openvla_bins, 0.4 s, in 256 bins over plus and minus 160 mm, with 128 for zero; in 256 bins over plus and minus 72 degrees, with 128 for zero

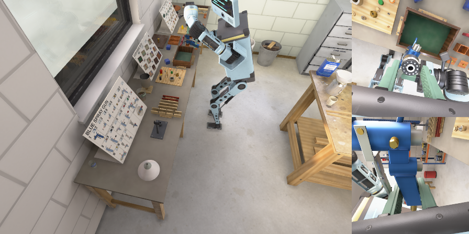R 187 -686 1825, -11 83 -54, -24 51 83, 28. L 114 -786 1746, 0 60 80, 11 -79 60, 41. Base. Camera 2079, 1 -61 -79

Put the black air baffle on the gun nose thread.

128 128 128 128 128 128 1 97 127 91 128 129 129 95 128 128 128
